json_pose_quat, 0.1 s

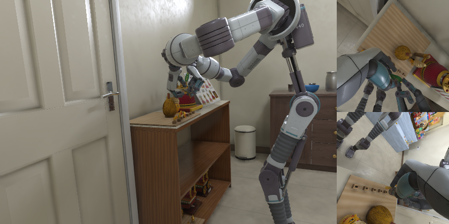R 507 122 969, 30 44 -85, -91 38 -13, 0, tips 21 46 153, 24 70 155, 9 56 79. L 523 203 1003, -14 -88 -46, -35 -39 85, 26, tips 22 -35 153, 33 -81 154, 9 -81 155. Base. Camera -133 1552 1119, 48 -86 -16, -87 -48 -6
{"right": {"position": [0.507, 0.122, 0.969], "rotation": [0.258, -0.546, 0.791, 0.098], "gripper": 0.000, "thumb": [0.021, 0.046, 0.153], "index": [0.024, 0.070, 0.155], "middle": [0.009, 0.056, 0.079]}, "left": {"position": [0.523, 0.203, 1.003], "rotation": [0.517, 0.834, -0.189, 0.035], "gripper": 0.026, "thumb": [0.022, -0.035, 0.153], "index": [0.033, -0.081, 0.154], "middle": [0.009, -0.081, 0.155]}, "base": [0.000, 0.000, 0.000]}

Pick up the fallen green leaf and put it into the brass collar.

{"right": {"thumb": [0.023, 0.059, 0.149], "index": [0.026, 0.056, 0.150]}, "left": {"position": [0.520, 0.186, 0.994], "index": [0.034, -0.081, 0.154]}}
